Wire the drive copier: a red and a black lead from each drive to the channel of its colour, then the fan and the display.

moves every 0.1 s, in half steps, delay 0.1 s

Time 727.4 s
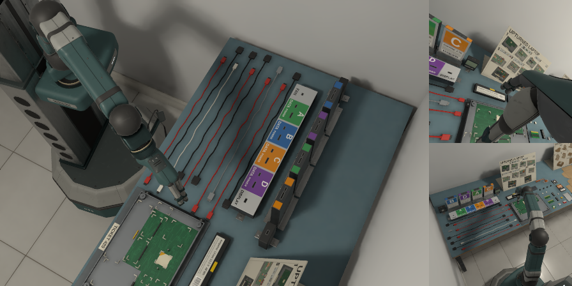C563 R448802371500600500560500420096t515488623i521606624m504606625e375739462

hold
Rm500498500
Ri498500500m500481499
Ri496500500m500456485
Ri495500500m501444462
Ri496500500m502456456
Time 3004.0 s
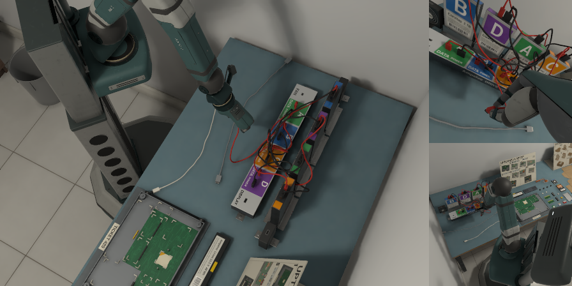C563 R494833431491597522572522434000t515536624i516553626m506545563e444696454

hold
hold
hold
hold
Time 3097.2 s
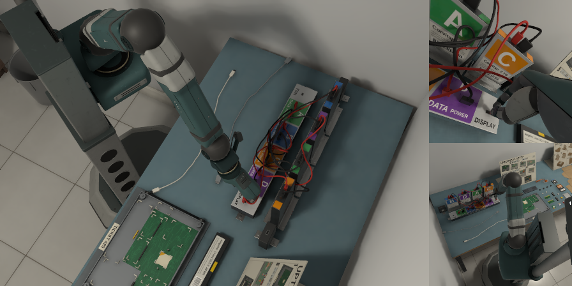C563 R498838375494600505570508429000t515540624i517552625m507544565e444710424

R497500501498508490500i500496499
Rt501507499i501495498
R500500500t501507499i500498499
Rt501510497i501494498m500500499
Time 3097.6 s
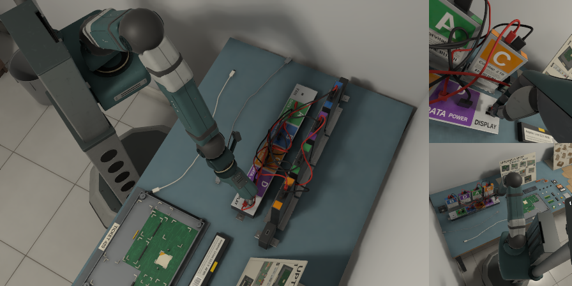C563 R498838375500600504567503426000t514539626i517550625m506543574e444709424

Rt502515495i502489496m500500497
Rt502518494i502486494
Ri502487495m500500497
Rm500500497
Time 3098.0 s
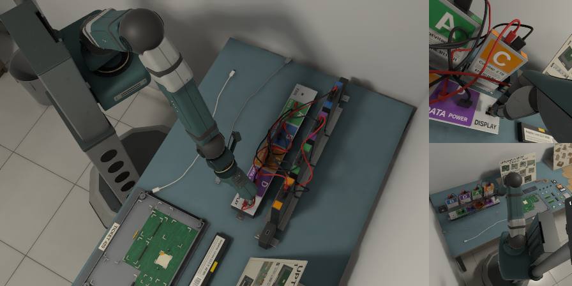C563 R498838375500600504567503426000t514542625i523546624m506543572e444709424

Ri496493497m500500497
Ri501492496m500500497
Rm500500497
Rm500500497
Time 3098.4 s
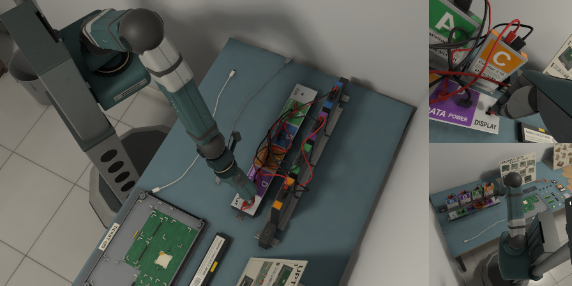C563 R498838375500600504567503426000t508546624i519545623m506543569e444709424

Rm500500497
Rm500500497
Ri498493497m500500497
Rm500500497
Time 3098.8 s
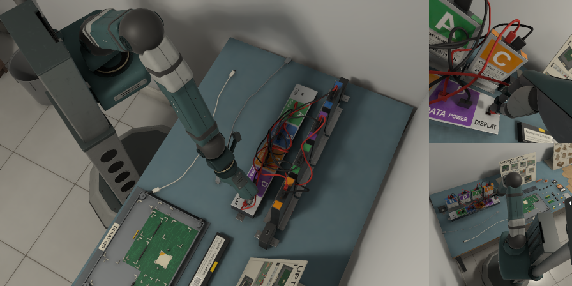C563 R498838375500600504567503426000t510548623i521544623m506544566e444709424

Rm500501497
hold
hold
hold
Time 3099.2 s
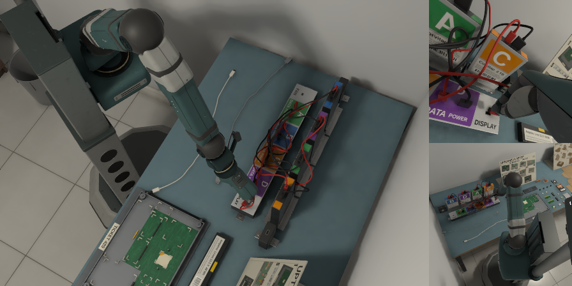C563 R498838375500600504567503426000t508548623i518545623m506546563e444709424

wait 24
Rt508509497
Rt508502500i500499499m500499502
Rt507489502i498512502m500499504
Rt507480501i497522502m500499506
Rt507481501i497522502m500499509
Rm500498505
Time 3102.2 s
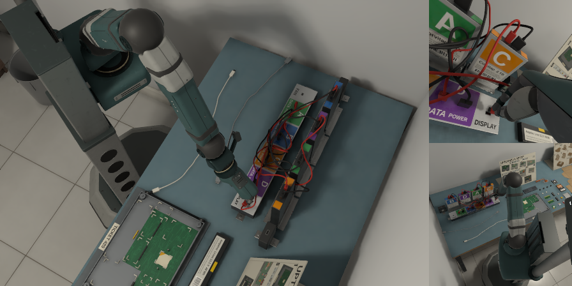C563 R498838375500600504567503426000t512536624i516557625m506544568e444709424

Rm500499504
Rm500500502
hold
hold
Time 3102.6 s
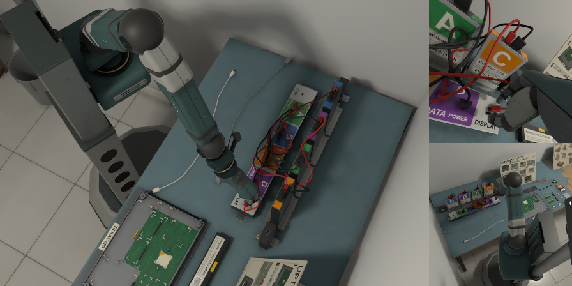C563 R498838375500600504567503426013t515527624i515568625m506543574e444709424

hold
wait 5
R507508490506494512500
R512516479513488524500
R514516476517486528500
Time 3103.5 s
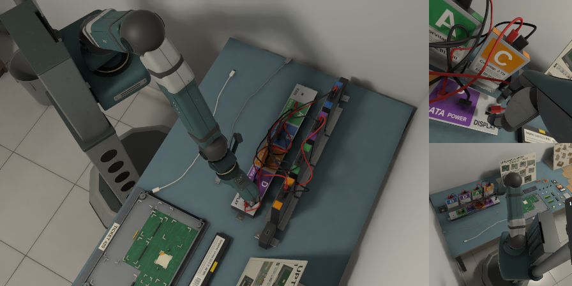C563 R499840373491599508570512429013t515527624i515568625m506543574e446712422

R510510478517484528500
R506502483518484527500
R504498487517484524500
R503498490511490514500
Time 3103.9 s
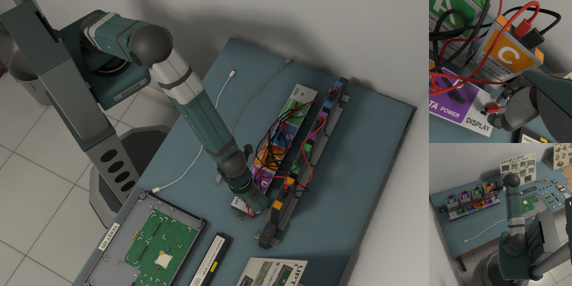C563 R500841369470594519572535441013t515527624i515568625m506543574e449719419

hold
hold
R499500502500500500500
R500500500
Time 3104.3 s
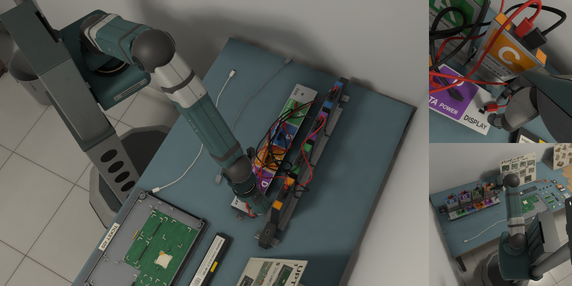C563 R499841369468593520573537442013t515527624i515568625m506543574e449720418

Ri500499500
R500500500498496499500
R501506503494486499500
R501510503490478497500t500501500i500498500
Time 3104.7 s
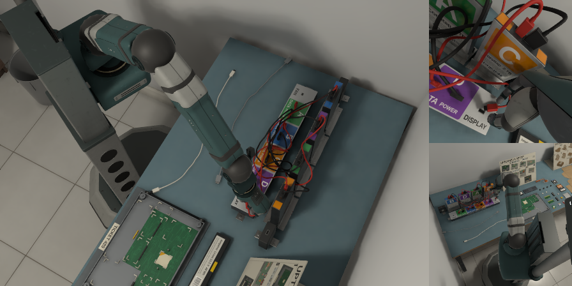C563 R500841369467593517575536445013t515527624i515567625m506543574e449720418

R501510503487474498500t501505499i501494499m500500499
R501508503486472498500t500501500i500498500m500500501
R500510504486472498500t501505499i501494499m500500499
R501510503487476498500t500499501i499502501m500500501
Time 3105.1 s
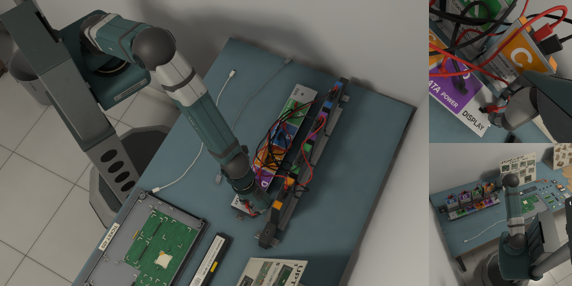C563 R500844369467594500585530458009t515529624i516563625m506543574e450719419

R502506501494486499500i499502500
hold
R499502502500500500500i499504500
Rt500506500i500498501
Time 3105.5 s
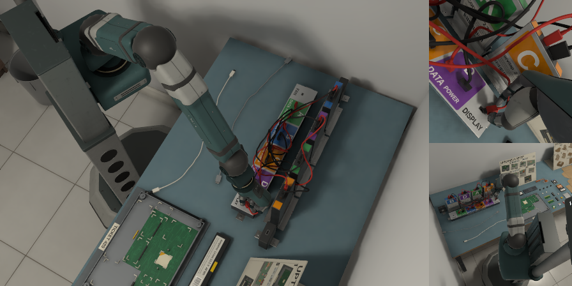C563 R500844369467594495588529462009t515528625i515563625m506543574e450719420

hold
Rt500506500i500497501
Rt500501500i501494500
Rt501505499i501495499
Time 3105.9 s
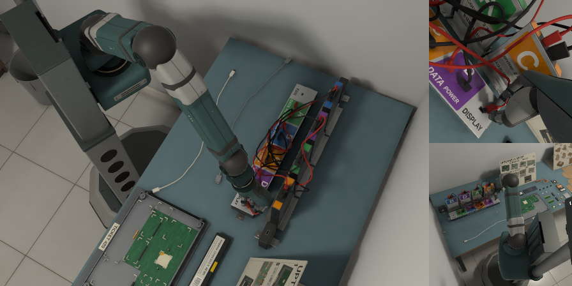C563 R500844369467594495588528462004t515532625i515561626m506543574e450719420

Rt501509497i501491497m500500498
Rt501510497m500500497
hold
Rt501507499m500500497
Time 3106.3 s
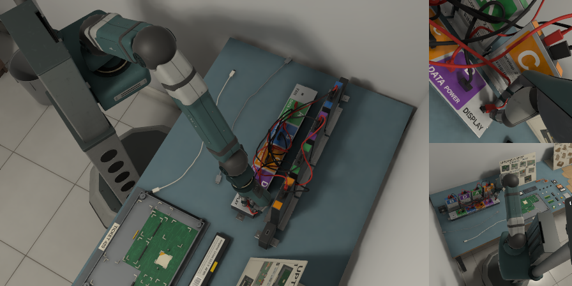C563 R500844369467594495588529462000t515537624i516557625m506544572e450719420

Rt501505499i501496499m500500497
Rm500500497
Rm500500497
Rm500500497
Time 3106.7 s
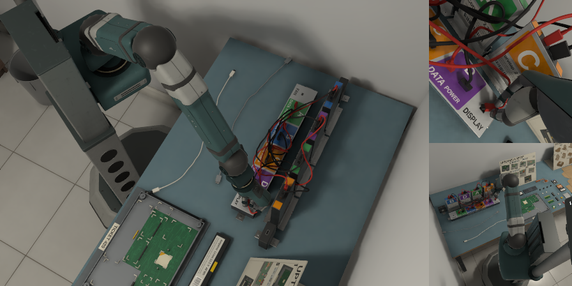C563 R500844369467594495588529462000t515537624i516557625m506544569e450719420

Rt501506498i500495498m500500497
hold
hold
Rt501505499i501496499
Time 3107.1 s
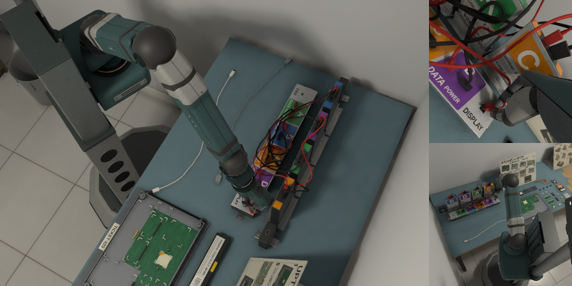C563 R500844369467594495588529462000t515537624i516556625m506544566e450719420

R500500500
R498492504
R497484510m500501499
R496476513i500496499
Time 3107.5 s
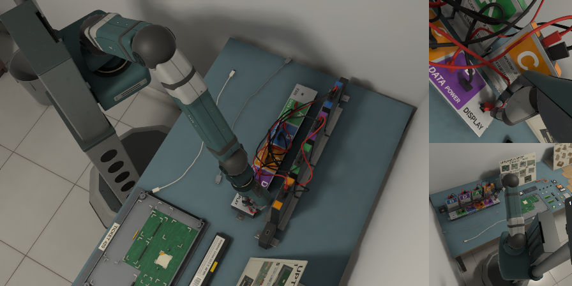C563 R500843370467594495588529462000t515540623i517554624m506544566e449717420

R496476513
R497486507t500503499i500497499
Rt500501501i500499501m500499509
R500500500
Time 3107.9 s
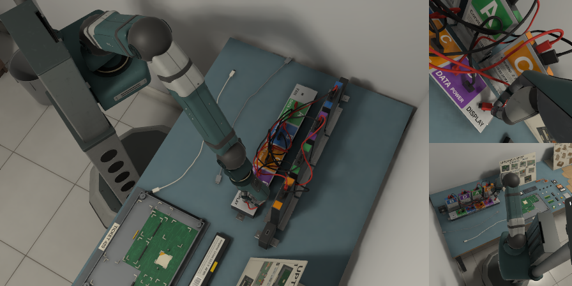C563 R499839372467594495588529462000t515541623i517553624m507544566e448714422

Rt500502501i500499501
Rt500504500i500496500
Rt500505500
Rt500506500i501494499
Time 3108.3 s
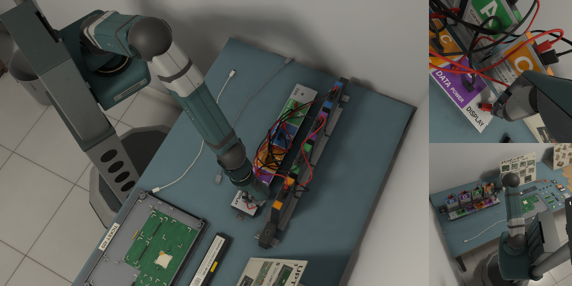C563 R499839372467594495588529462000t515541625i516553626m506544574e448714422

Ri501496499
Rt501507497i501492497m500500499
Rt502514495i502487495m500500498
Rt502511496i502489496
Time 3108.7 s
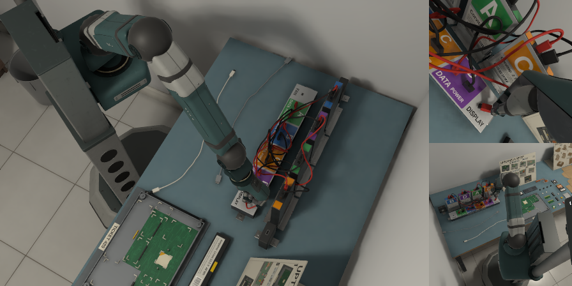C563 R499839372467594496588529462000t514542625i516552626m506544573e448714422

Rt501500499i500500499m500500499
Rt501489499i499510500m500500501
Rt501486499i499513500m500500502
Ri499512500
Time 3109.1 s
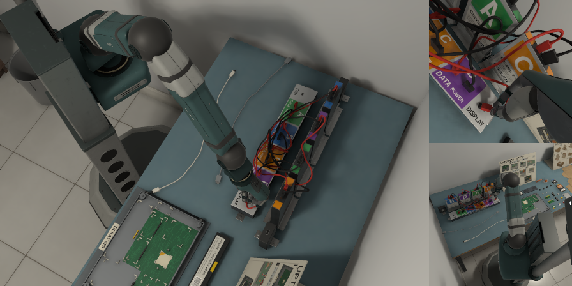C563 R499839372467594495588529462001t515535625i516559625m506544573e448714422

Rt500493500
hold
hold
hold
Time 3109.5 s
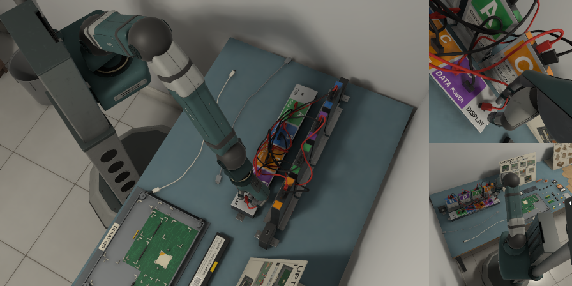C563 R499839372467594495588529462011t515528625i516565625m507544574e448714422

hold
hold
R500506500490494493500t500503500i500499500
R503512499478488485500t500507499i500495499m500500499
R502510501475484483500t500502500i499500500m499500500
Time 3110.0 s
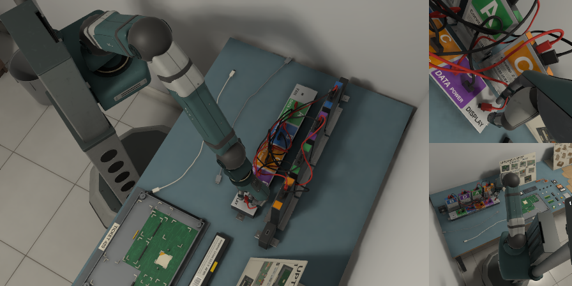C563 R499840371471595490590524463010t515529625i516565625m507544574e448714423

R499506502472484484500t500505499i500496499m500500499
R496502503472486484500t500498500i500501500m500500501
R496498505472488484500
R494492508472488484500i500501501
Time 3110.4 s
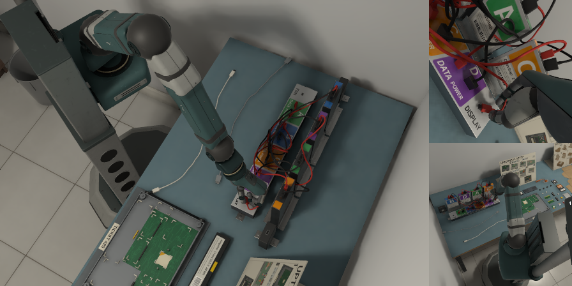C563 R500841371484594468595506470005t515533624i516562625m506544574e447713424

R491488509473488487500
R495492506484492492500
hold
R500502500500500500500
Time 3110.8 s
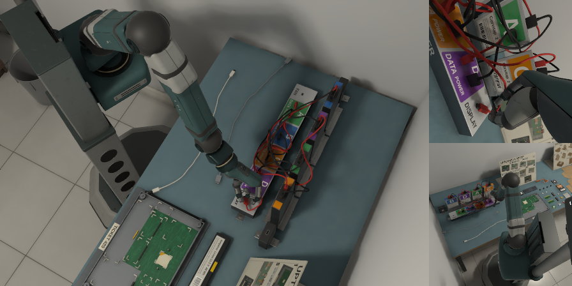C563 R499839372494588454597495477008t515530624i515563626m506544575e447712424

R499500497
hold
hold
hold
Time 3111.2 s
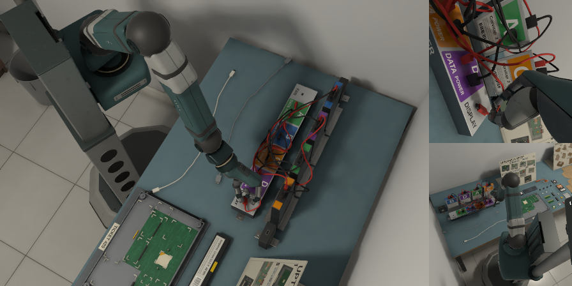C563 R499839372494588454597495477008t515530624i516563626m506544575e447712424

R496512498498500499500
R491524496497500501500
R491526496
R493520497497500501500
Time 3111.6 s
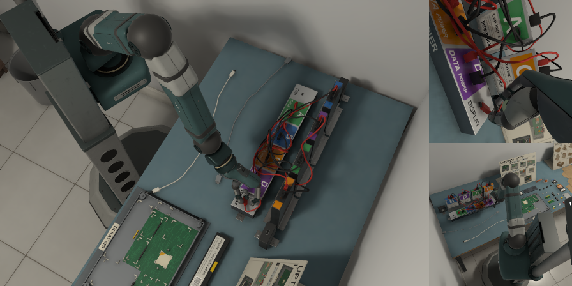C563 R498843371493588453597495477008t515530624i516563626m506544575e448715422

R496512498
hold
hold
hold
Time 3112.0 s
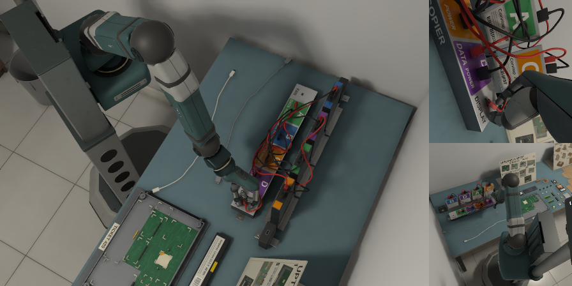C563 R497845370493587452597495477008t515530624i516563626m506544575e449716421

Rt500504500i500494500
hold
Rt500504500i501494500
Rt500504500i501493499
Rt500504500
